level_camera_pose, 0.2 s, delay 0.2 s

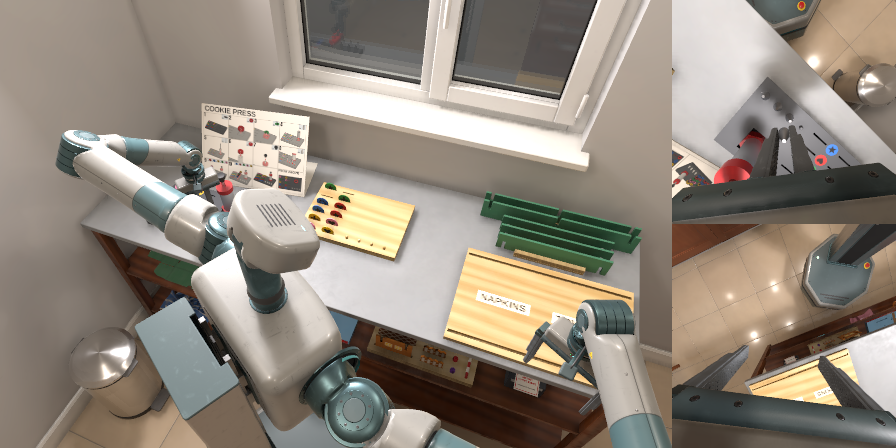R 419 997 391, 0 100 0, -60 0 80, 128. L -488 1221 1092, 0 100 0, -87 0 -49, 19. Base. Camera 1330, -3 77 64, 100 4 0
R605749348500600500440500580128 L378805523500600500413500451019 B500500500

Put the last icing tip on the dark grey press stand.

L367815523499600500417500444000
